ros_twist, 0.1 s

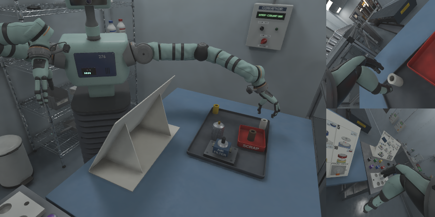R 473 -119 1133, 0 0 -100, 100 0 0, 81, tips 13 -10 103, 18 89 104, 3 89 105. L 408 783 934, 0 0 -100, -61 -79 0, 45, tips 13 -10 105, 20 -68 106, 5 -68 105. Base. Camera 1164 127 1454, -85 17 -50, 19 98 2

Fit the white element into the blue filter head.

right_twist: {linear: {x: 0.000, y: 0.000, z: 0.000}, angular: {x: 0.00, y: 0.00, z: 0.00}}
right_gripper: {position: 0.081}
right_thumb: {thumb_x: 0.000, thumb_y: 0.000, thumb_z: 0.000}
right_index: {index_x: 0.000, index_y: 0.000, index_z: 0.000}
right_middle: {middle_x: 0.000, middle_y: 0.000, middle_z: 0.000}
left_twist: {linear: {x: 0.020, y: -0.018, z: -0.060}, angular: {x: 0.00, y: 0.00, z: 0.00}}
left_gripper: {position: 0.036}
left_thumb: {thumb_x: 0.000, thumb_y: -0.050, thumb_z: -0.010}
left_index: {index_x: -0.010, index_y: 0.020, index_z: -0.010}
left_middle: {middle_x: 0.000, middle_y: 0.020, middle_z: -0.010}
cmd_vel: {linear: {x: 0.000, y: 0.000}, angular: {z: 0.00}}
